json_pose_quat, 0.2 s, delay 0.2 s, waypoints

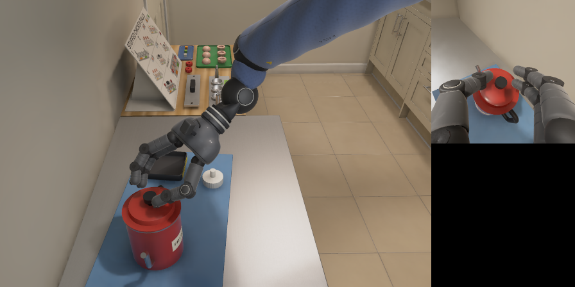R 857 -429 217, 80 23 -55, 42 -88 24, 40, tips 0 -32 176, 15 30 178, -15 30 178. Camera 891 100 730, -25 -75 -61, -95 31 0
{"arm": {"position": [0.857, -0.429, 0.217], "rotation": [0.003, 0.844, 0.248, 0.476], "gripper": 0.040, "thumb": [0.000, -0.032, 0.176], "index": [0.015, 0.030, 0.178], "middle": [-0.015, 0.030, 0.178]}}

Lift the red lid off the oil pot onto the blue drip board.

{"arm": {"position": [0.857, -0.428, 0.200], "rotation": [0.004, 0.844, 0.248, 0.476], "gripper": 0.011, "thumb": [0.000, -0.016, 0.177], "index": [0.015, 0.014, 0.178], "middle": [-0.015, 0.014, 0.178]}}
